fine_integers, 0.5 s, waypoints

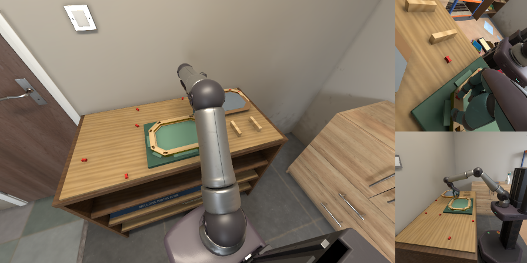R 546 -202 66, 7 3 -100, -98 -16 -7, 12, tips 15 28 124, 16 65 125, 6 44 73, -10 40 64, -22 39 57. Base. Camera 12 113 603, 59 -34 -73, -49 -87 0
54579,-20228,6561,-23428,19937,-467,1155,1528,2790,12401,1572,6540,12480,635,4351,7321,-980,4009,6352,-2178,3917,5712,0,0,0

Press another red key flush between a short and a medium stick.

52919,-21473,8592,-22642,21028,-370,1171,1542,2772,12405,1476,6699,12561,607,4384,7408,-980,4009,6552,-2078,3913,5884,19,53,0
